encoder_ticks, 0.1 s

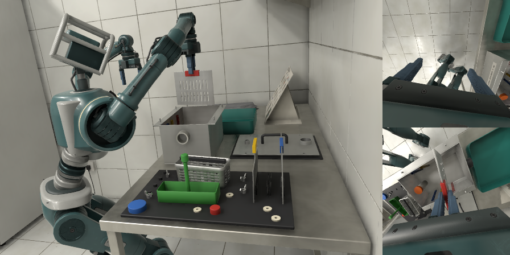R joints 133 5 -104 51 -50 109 -74, 481 -41 349, 0 0 -100, 85 53 0, 10. L joints 158 64 -119 106 -54 114 -108, 327 330 302, 0 0 -100, 49 -87 0, 110. Torso joints 264. Base. Camera -150 -1171 464, 45 85 -27, 87 -49 -10
3558,2104,864,2627,1475,3294,1201,10,3843,2773,690,3249,1439,3345,817,110,264,0,0,2048

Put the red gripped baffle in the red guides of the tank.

3557,2106,864,2631,1475,3291,1203,0,3844,2773,690,3250,1439,3345,817,110,264,0,0,2048
